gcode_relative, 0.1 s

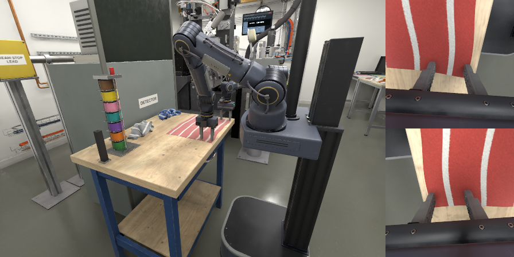R 351 -276 835, 0 0 -100, 100 0 0, 51. L 351 84 837, 0 0 -100, -100 0 0, 49. Base. Camera 20 907 1247, 42 -83 -37, -90 -44 -3

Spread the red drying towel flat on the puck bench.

T1 G91 G1 X0.1 Y-0.3 Z-2.6
T2 G91 G1 X0.2 Y0.0 Z-3.2 A0.0 B0.0 C0.0 S52.9
